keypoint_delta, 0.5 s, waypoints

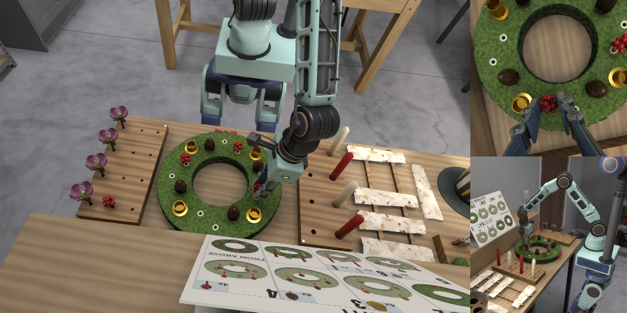R 114 646 333, -21 98 2, 7 0 100, 28. Base. Camera 716, 6 83 55, 100 -7 0

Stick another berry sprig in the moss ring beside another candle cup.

R500520500500500505500500494
